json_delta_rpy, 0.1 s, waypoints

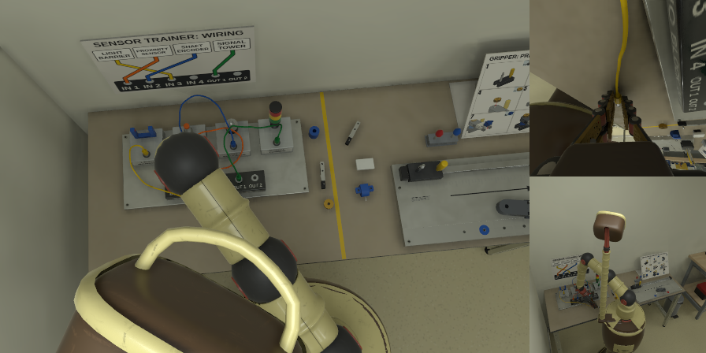R 298 271 34, -13 -58 -80, 99 -10 -10, 14. Camera 77 146 1485, 25 8 -96, 30 -95 0

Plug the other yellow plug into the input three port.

{"arm": {"position": {"x": 0.5, "y": 0.5, "z": 20.3}, "rotation": {"roll": -0.2, "pitch": 1.0, "yaw": -0.1}, "grip": 0.00}}
